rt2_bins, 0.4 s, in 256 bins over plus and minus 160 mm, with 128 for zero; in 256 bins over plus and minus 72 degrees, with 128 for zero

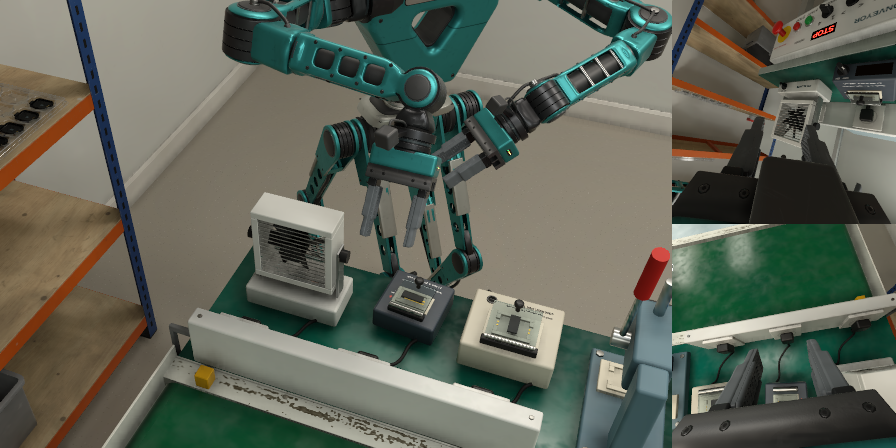R 584 -360 1014, 43 -44 -79, -71 -71 1, 54. L 394 -144 931, -13 -83 -54, 99 -8 -11, 47. Camera 1281 -762 1741, -68 31 -66, 41 91 1

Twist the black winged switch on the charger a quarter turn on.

0 128 128 128 128 128 128 108 137 115 108 119 143 150 146
